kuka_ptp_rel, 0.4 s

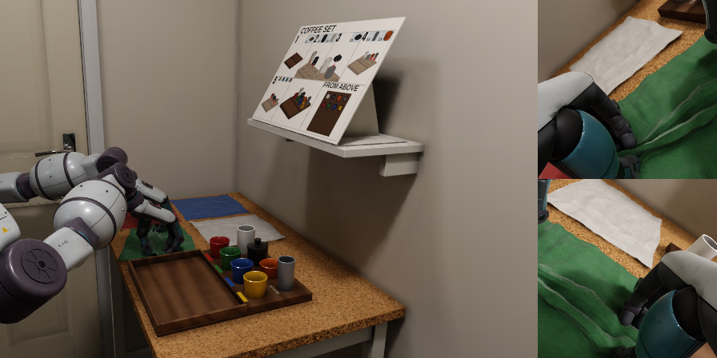R joints 41 31 -52 111 7 -85 64, 619 -80 20, 0 0 -100, 98 -17 0, 27, tips 21 32 152, 30 76 153, 6 82 153. L joints 31 23 -28 104 21 -70 14, 669 105 18, 2 0 -100, -94 34 -2, 12, tips 23 -45 150, 30 -74 153, 6 -82 153. Torso joints 538. Base. Camera 190 -1263 570, 55 80 -26, 83 -56 4

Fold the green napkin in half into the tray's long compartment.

R: PTP_REL {A1 -0.02, A2 0.03, A3 -0.01, A4 0.06, A5 -0.02, A6 -0.02, A7 0.04}
R: GRIP(13.7)
R: SET_thumb({thumb_x -0.5, thumb_y -6.7, thumb_z 1.9})
R: SET_index({index_x 0.0, index_y 1.6, index_z 1.1})
R: SET_middle({middle_x 0.0, middle_y -1.0, middle_z 0.2})
L: PTP_REL {A1 -0.04, A2 0.01, A3 0.00, A4 0.07, A5 -0.03, A6 -0.02, A7 0.02}
L: GRIP(21.1)
L: SET_thumb({thumb_x -0.5, thumb_y 2.5, thumb_z 0.9})
L: SET_index({index_x -0.1, index_y -1.5, index_z 1.1})
L: SET_middle({middle_x 0.2, middle_y -0.2, middle_z 1.1})
